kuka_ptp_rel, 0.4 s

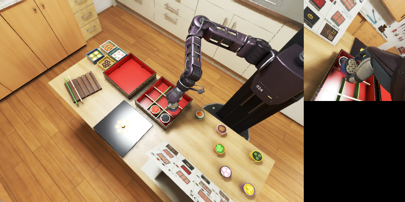R joints 109 61 -112 114 65 -58 58, 520 -216 134, 0 1 -100, 100 7 0, 33, tips 12 8 104, 13 68 105, 5 38 53, -8 35 47, -18 35 43. Torso joints 591. Base. Camera 824 19 879, -27 -38 -89, -83 56 2

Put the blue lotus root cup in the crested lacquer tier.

PTP_REL {A1 0.33, A2 -1.87, A3 -1.84, A4 -11.82, A5 -0.45, A6 -2.63, A7 5.86}
GRIP(17.4)
SET_torso({t1 -1.2})
